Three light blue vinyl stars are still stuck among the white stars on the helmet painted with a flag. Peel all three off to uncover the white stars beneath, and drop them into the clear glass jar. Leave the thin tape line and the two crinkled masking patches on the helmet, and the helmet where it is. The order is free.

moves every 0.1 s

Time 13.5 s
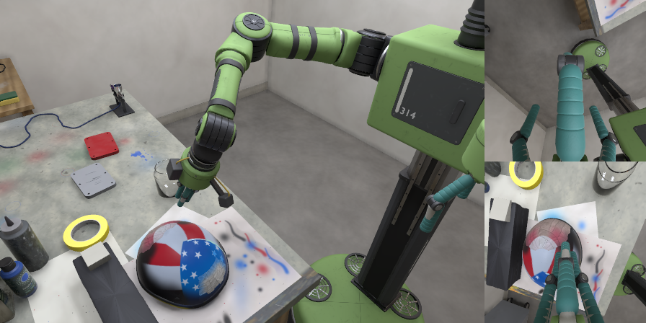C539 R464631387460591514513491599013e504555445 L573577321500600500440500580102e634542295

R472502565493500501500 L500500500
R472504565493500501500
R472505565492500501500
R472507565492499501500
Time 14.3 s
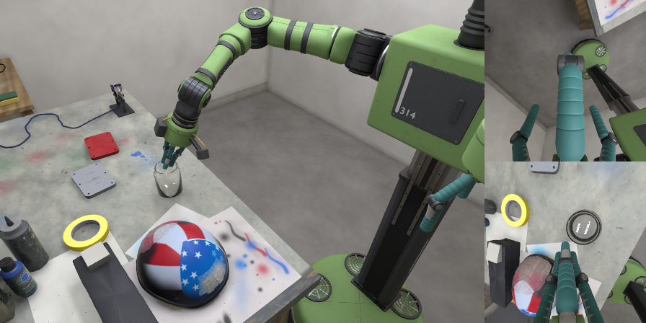C539 R447635427459591498511508599013e509561482 L573577321500600500440500580102e634542295

R487514529497500501500
R492510518
hold
hold
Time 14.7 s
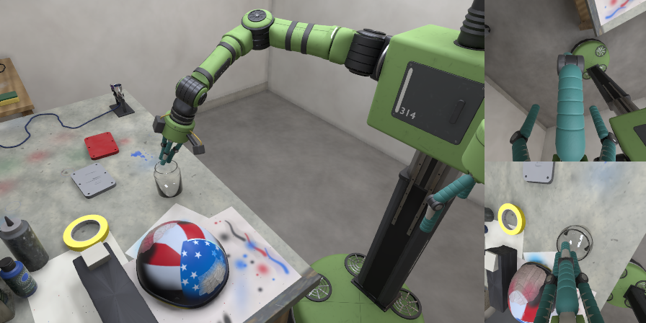C539 R444638434458591495511510599013e511563486 L573577321500600500440500580102e634542295

hold
hold
hold
R501508502
R502515503
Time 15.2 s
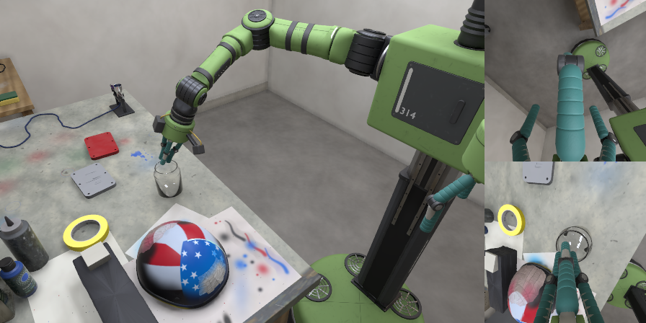C539 R443639435458591495511510599013e511563487 L573577321500600500440500580102e634542295

R502515504
R501510502500500500506
hold
hold
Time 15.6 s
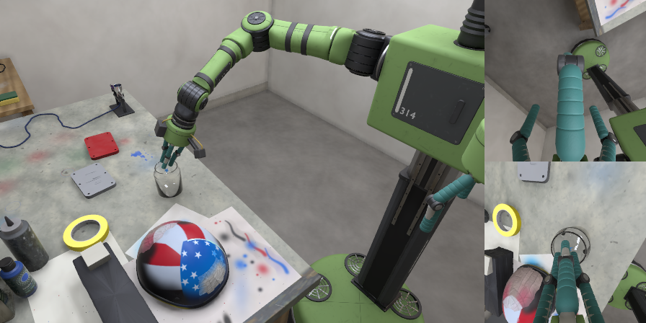C539 R444643436458591495511510599019e511564486 L573577321500600500440500580102e634542295

hold
hold
hold
hold
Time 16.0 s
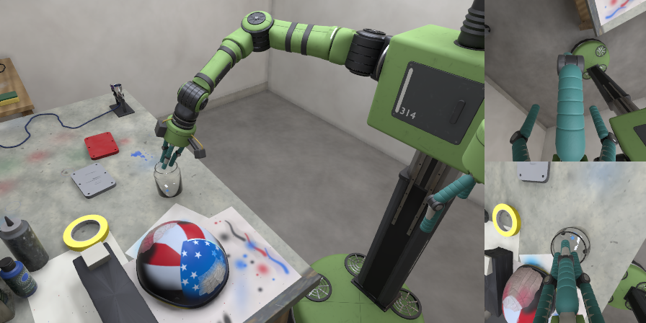C539 R444643436458591495511510599019e511564486 L573577321500600500440500580102e634542295

R500490500
R501481498
R507475489501499501500
R514477477502499503500
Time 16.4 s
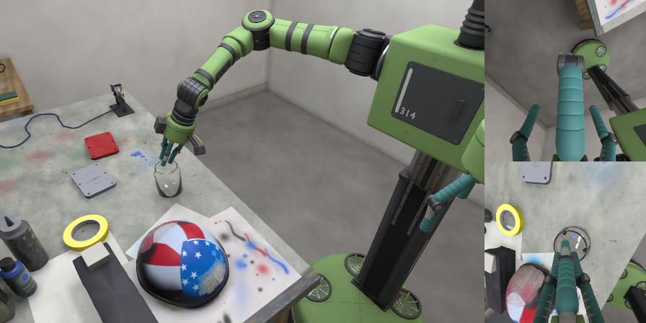C539 R444639435458591495511510599019e512563487 L573577321500600500440500580102e634542295

R523482462503498505500
R529486451504498507500
R534491444504497507500
R536495441504497508500
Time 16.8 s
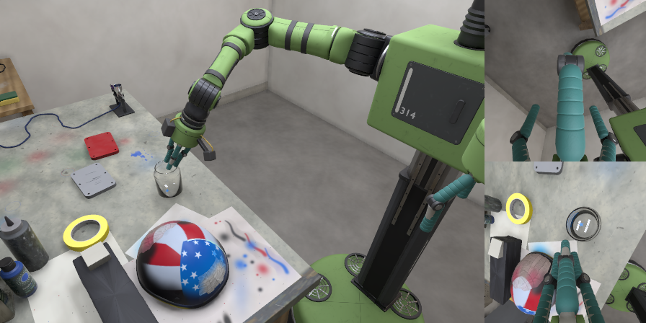C539 R451634425453588497509508599019e509561483 L573577321500600500440500580102e634542295

R538499440504497508500
R538501440504497508500e484496447
R538503440504497508500e486495443
R538504440504497508500
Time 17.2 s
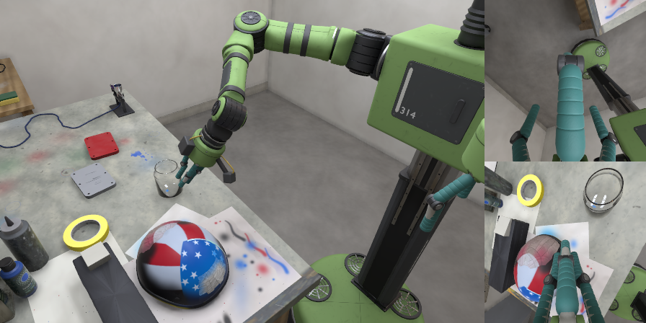C539 R463634405445584500505503600019e505560469 L573577321500600500440500580102e634542295

R539506441505497508500
R539507441505497507500
R539509441505497507500
R538511441504497508500
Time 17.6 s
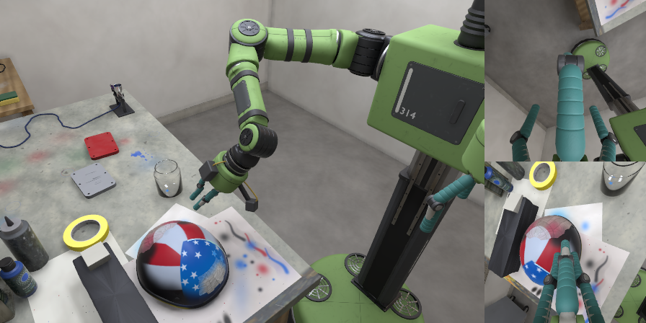C539 R473635389440580502502499600019e503561448 L573577321500600500440500580102e634542295

R537514443504497508500
R535517446504497508500
R529520453503498507500
R521523462503498506500
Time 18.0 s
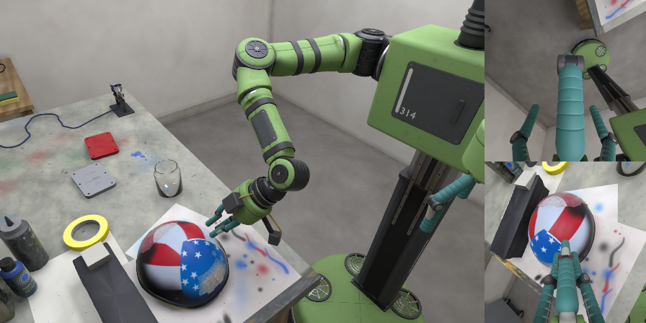C539 R485640370433574504500494600019e506566427 L573577321500600500440500580102e634542295

R511523475
R504520487502498503500
R500514495
hold
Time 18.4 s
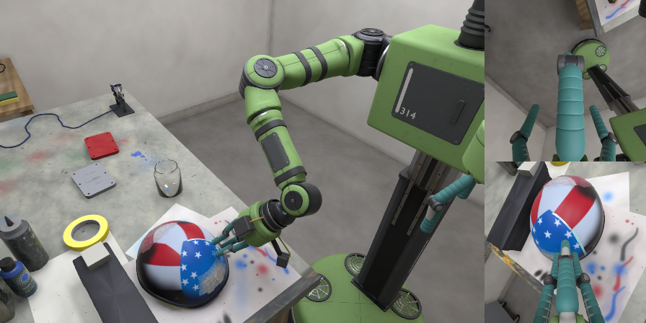C539 R488647364430571505499491600019e510571418 L573577321500600500440500580102e634542295

hold
hold
hold
R496504500
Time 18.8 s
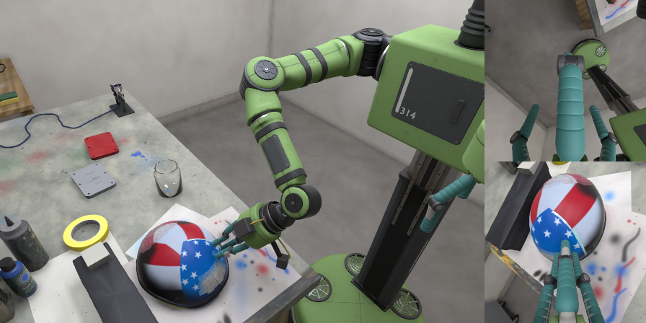C539 R488647364429571505498491600019e510572418 L573577321500600500440500580102e634542295

R493507500499500499500
R491508501
R493508500
R494506500
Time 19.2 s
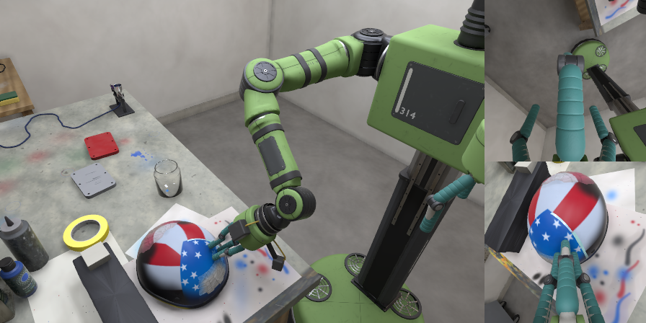C539 R485650364430571504498492600019e510573419 L573577321500600500440500580102e634542295

R496504500
hold
hold
hold
hold
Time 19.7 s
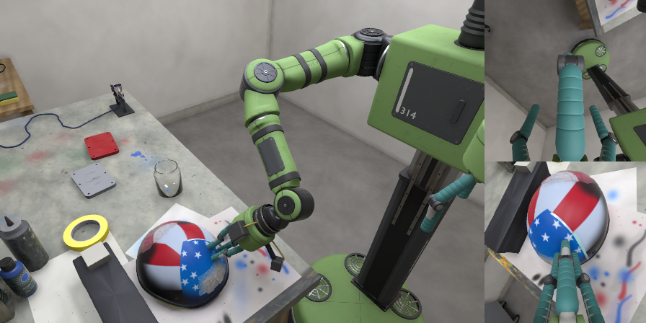C539 R485650364430571504498492600019e510573419 L573577321500600500440500580102e634542295

R498501500500500500494
hold
hold
R499501500
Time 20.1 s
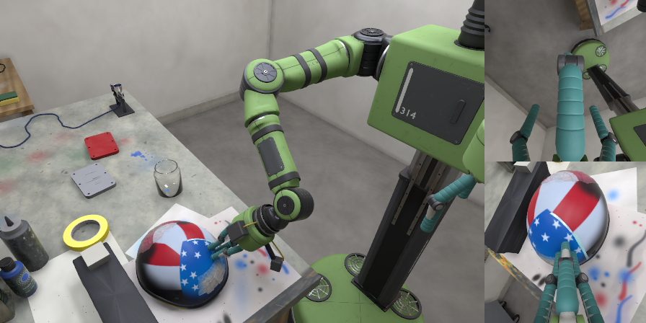C539 R485650364430571504498492600013e510573419 L573577321500600500440500580102e634542295

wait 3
R500500500
hold
hold
R501499500
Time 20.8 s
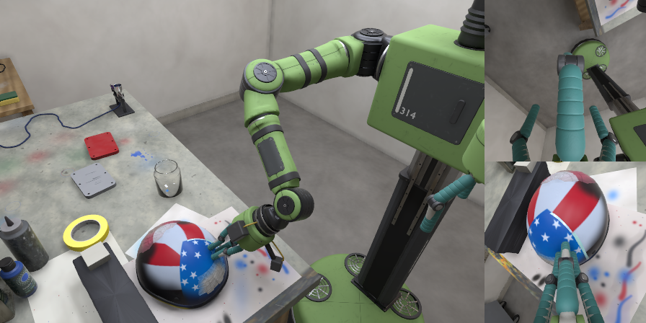C539 R485650364430571504498492600013e510573419 L573577321500600500440500580102e634542295

hold
R503497500
R505495500
R508492499
R510490499
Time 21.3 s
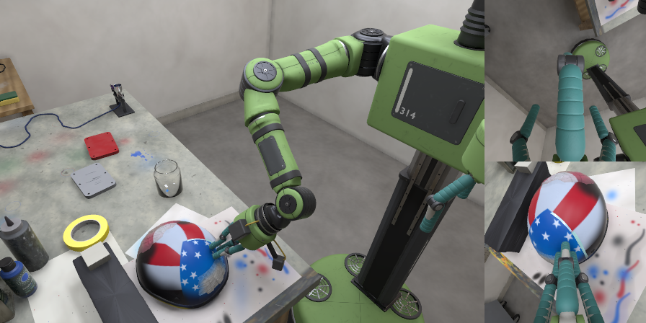C539 R486649364430571504498492600013e510572419 L573577321500600500440500580102e634542295

R508492499
hold
hold
hold
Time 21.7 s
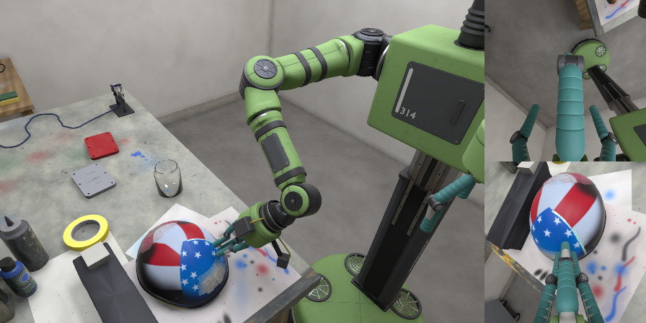C539 R488647363430571504498492600013e510571419 L573577321500600500440500580102e634542295

hold
R501491504499500499500
R501482509499501498500
R493475522498502496500
R484474534497502494500
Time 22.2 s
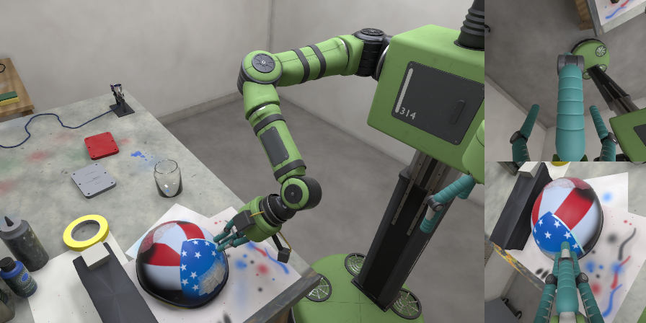C539 R488643365431572503498494600013e508568422 L573577321500600500440500580102e634542295

R473478546496503493500
R467482554496503492500
R463486557496503492500
R462489559496503492500
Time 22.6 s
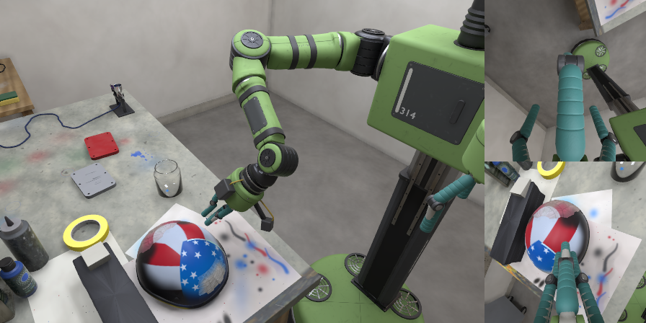C539 R479637380437578502501498600013e503562441 L573577321500600500440500580102e634542295

R463492559496503493500
R463493560495503493500e504492570
R462495560495503493500
R462496560495503492500
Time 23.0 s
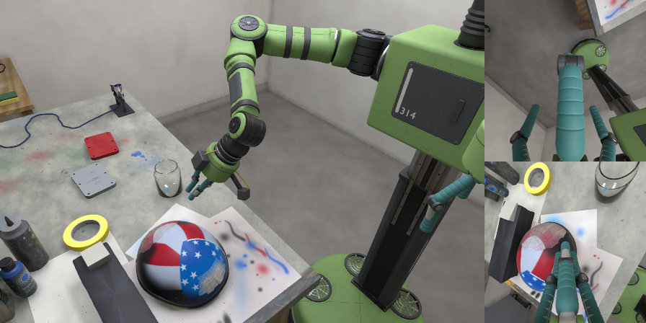C539 R468635398443582500504502600013e503560462 L573577321500600500440500580102e634542295

R462498560496503492500
R462500560496503492500
R462502560496503492500
R463504559495504493500
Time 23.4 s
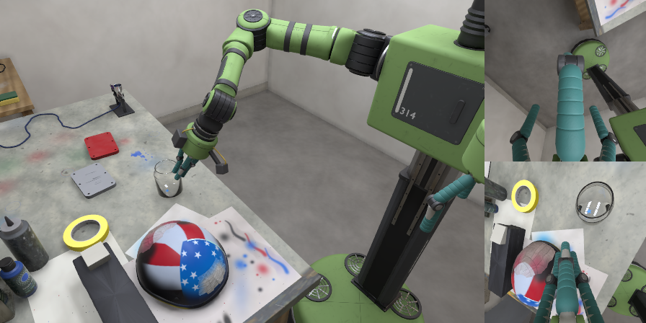C539 R458634414450586498507506600013e508561479 L573577321500600500440500580102e634542295

R467507555496503493500
R471509549496503494500
R477511538497502495500
R483512528
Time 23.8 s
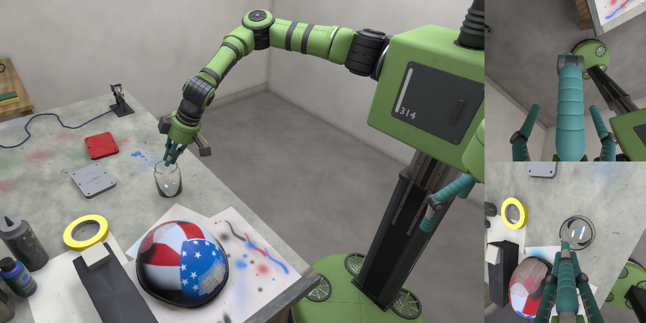C539 R447637432457590496511510599013e512563487 L573577321500600500440500580102e634542295

R490509517499501498500
hold
R498502504
hold
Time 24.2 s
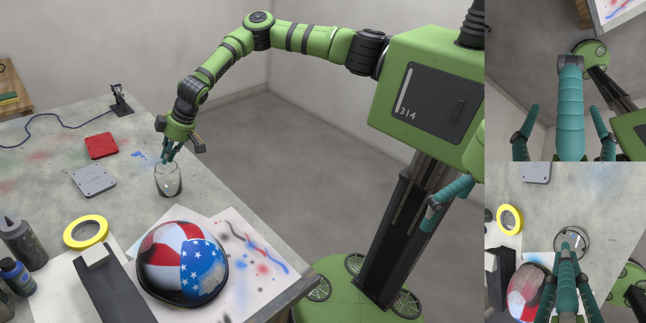C539 R444639436458591495512511599013e512564488 L573577321500600500440500580102e634542295

hold
hold
R500508500
R500514500e497500494
R500515500
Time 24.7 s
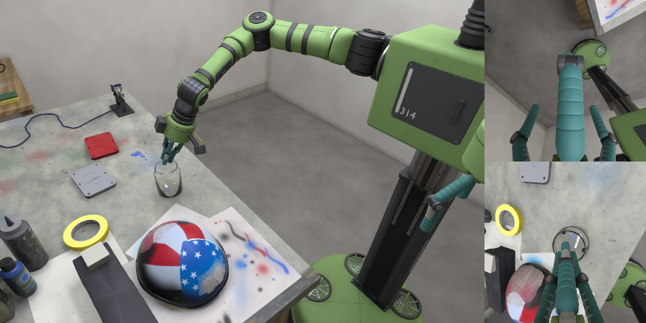C539 R444640436458591495512511599013e512565488 L573577321500600500440500580102e634542295

R499509500500500500503
hold
R500501500
hold
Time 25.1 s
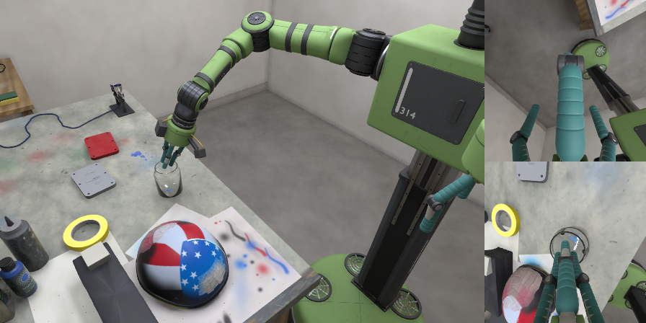C539 R444643436458591495512510599016e511564487 L573577321500600500440500580102e634542295

hold
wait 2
R500491500
R501482498499500501500
R508476488497502503500
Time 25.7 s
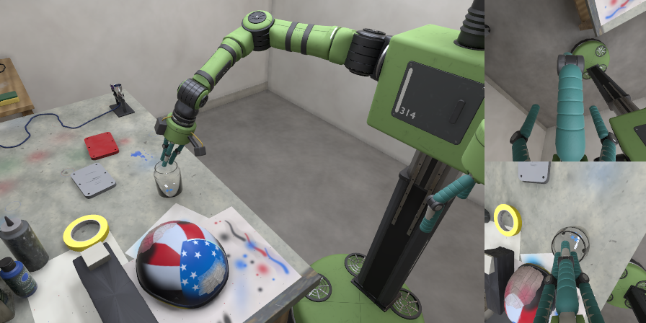C539 R444641436458591495512511599016e512564487 L573577321500600500440500580102e634542295

R517479475495505505500
R527485460492508508500
R535492449490510510500
R540498442489511511500
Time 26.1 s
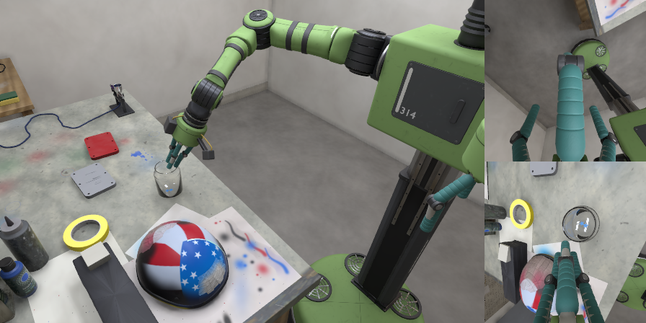C539 R452636425450586492518520596016e512563488 L573577321500600500440500580102e634542295

R542502440489512512500
R543505439488512512500e483505462
R544507440488512512500e482507456
R545509440487512512500e482511447 Le499501500
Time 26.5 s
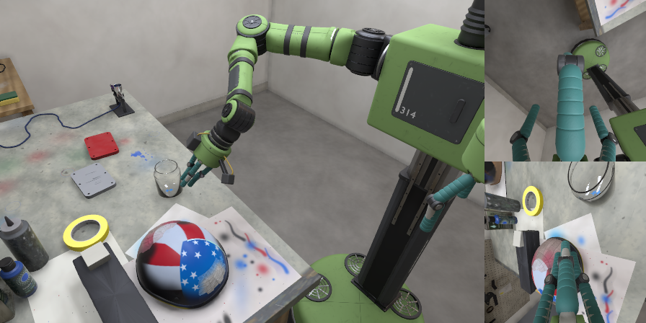C539 R463637409440579490526531591016e507565478 L573577321500600500440500580102e634542295

R545511441487512512500e484516439
R545512441487512512500
R546513441487511512500
R546514442487511512500
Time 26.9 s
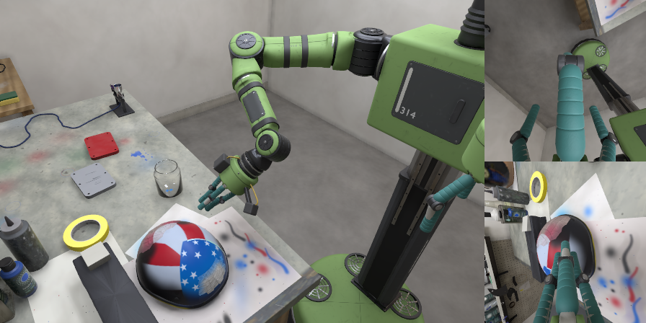C539 R478641389428568488532548582016e503570459 L573577321500600500440500580102e634542295

R546516443488511512500
R544519445488512512500e514534418
R541523448488511512500e522526414
R529527456489510511500e525521425
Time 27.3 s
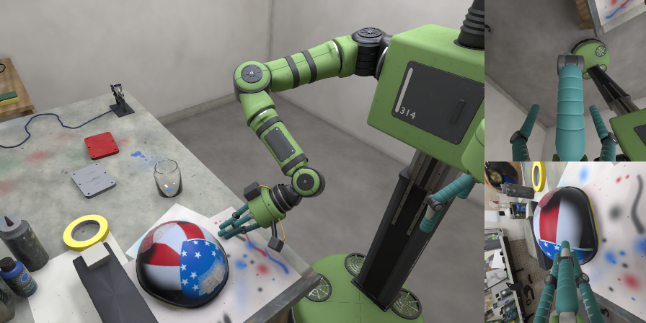C539 R491647372419558490535561571016e506580435 L573577321500600500440500580102e634542295

R516529465491508509500e525517440
R503526478493506507500e519512461
R495521488495504504500e513507475
hold
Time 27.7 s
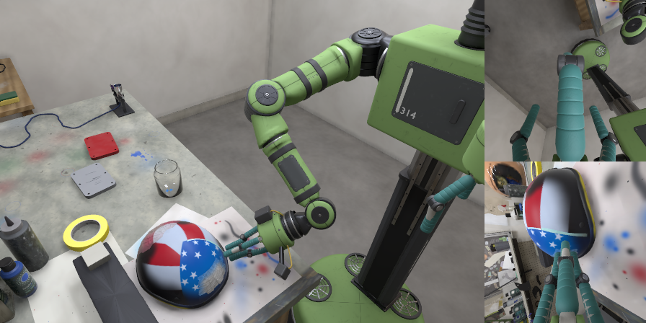C539 R493654365414550492534569564016e512585419 L573577321500600500440500580102e634542295

R495506498498501501500
hold
hold
hold
R498502500499501500500
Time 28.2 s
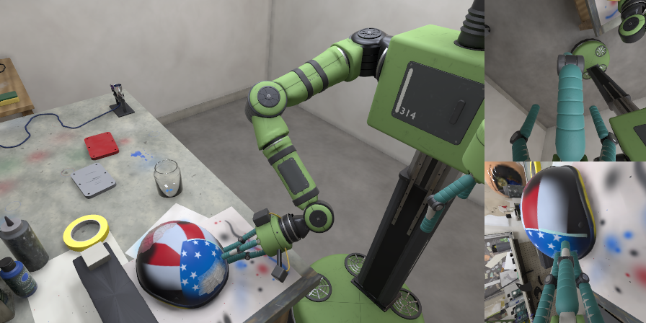C539 R492655365414550491534570563016e513585417 L573577321500600500440500580102e634542295

R496503500498502501500
R495504499
R495503499
R497502499
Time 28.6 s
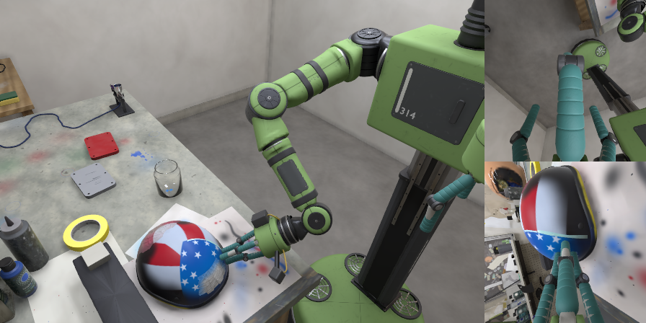C539 R491656365413549492535571561016e513586417 L573577321500600500440500580102e634542295

hold
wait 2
R499500500
R498501500
hold
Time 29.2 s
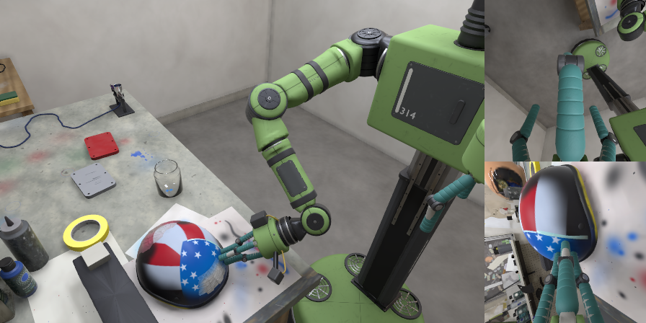C539 R490657364413549492535571561016e513586417 L573577321500600500440500580102e634542295

R497501501
hold
hold
R498501500
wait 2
R499501500
hold
